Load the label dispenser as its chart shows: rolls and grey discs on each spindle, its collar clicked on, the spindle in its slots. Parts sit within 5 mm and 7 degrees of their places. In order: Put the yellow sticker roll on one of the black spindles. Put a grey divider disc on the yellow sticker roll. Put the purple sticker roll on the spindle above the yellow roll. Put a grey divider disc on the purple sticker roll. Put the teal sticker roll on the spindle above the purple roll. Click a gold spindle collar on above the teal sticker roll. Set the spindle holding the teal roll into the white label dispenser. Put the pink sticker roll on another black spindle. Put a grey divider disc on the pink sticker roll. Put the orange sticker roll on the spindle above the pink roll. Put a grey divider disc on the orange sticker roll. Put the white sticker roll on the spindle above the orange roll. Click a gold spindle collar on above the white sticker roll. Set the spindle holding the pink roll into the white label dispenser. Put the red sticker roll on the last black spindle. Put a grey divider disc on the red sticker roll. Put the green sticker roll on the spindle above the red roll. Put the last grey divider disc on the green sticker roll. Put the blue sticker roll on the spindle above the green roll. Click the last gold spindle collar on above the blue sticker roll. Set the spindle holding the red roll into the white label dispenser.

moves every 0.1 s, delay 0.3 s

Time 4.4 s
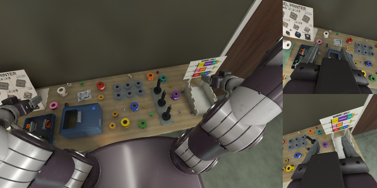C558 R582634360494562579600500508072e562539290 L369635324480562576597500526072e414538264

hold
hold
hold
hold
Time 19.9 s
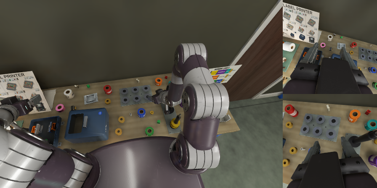C558 R513694369468576557588500548070e533581333 L369633324480562576597500526072e414538265

hold
hold
R498507502
R495517506
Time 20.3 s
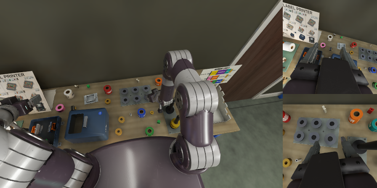C558 R510702375473575560591500541070e527589336 L369633324480562576597500526072e414538265

R493526510
R493531512
R494528511
R496521508
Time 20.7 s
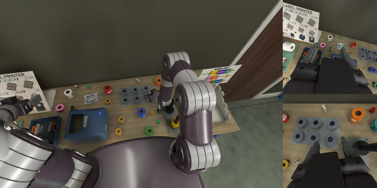C558 R508706377473575560591500541070e525593337 L369633324480562576597500526072e413538265

R498516506
R499512505
R499506502
R500501500
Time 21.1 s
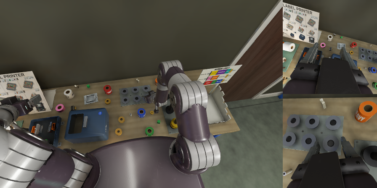C558 R506717381473575560591500541070e523605339 L369633324480562576597500526072e414538265

hold
R501499499500500500483
hold
hold
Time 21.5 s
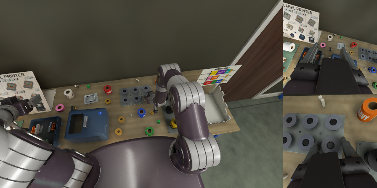C558 R505721383473575560591500541070e523609340 L369633324480562576597500526072e413538265

hold
hold
R501499499500500500495
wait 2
R501491499
R502480497500499500500
R505468492500496500500
